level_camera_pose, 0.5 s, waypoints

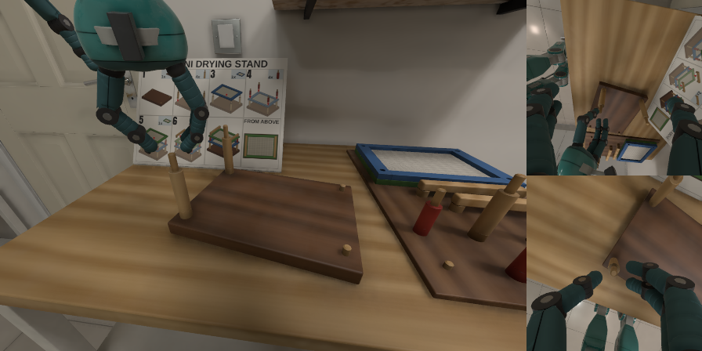R -128 84 251, -5 98 21, 95 -2 32, 28, tips 0 -23 145, 12 22 147, -12 22 146. L -281 -10 291, 24 97 -1, 2 0 100, 126, tips 0 75 145, 12 -74 147, -12 -74 147. Base. Head 7 29. Camera 243, 0 48 87, 100 0 0
R468521313495598521595498532028t500500500i500500500m500500500 L430497323524597499502500600126t500500500i500500500m500500500 B500500500 E500500

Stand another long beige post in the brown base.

R481496312495598521596498528029i500501500 E499499
